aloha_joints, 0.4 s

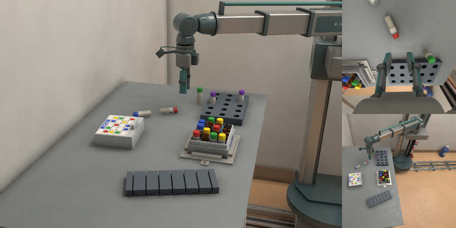R joints 57 93 164 165 0 -93 35, 484 -658 100, 0 0 -100, -100 3 0, 36. Torso joints 642. Base. Camera 1861 -372 635, -88 -22 -41, -24 97 0
[0.989, 1.629, 0.164, 0.165, 0.004, -1.628, 0.615, 0.38, 0.642, 0.000, 0.000, 0.000]

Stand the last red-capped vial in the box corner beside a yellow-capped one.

[0.986, 1.613, 0.162, 0.163, -0.015, -1.576, 0.515, 0.38, 0.642, 0.000, 0.000, 0.000]
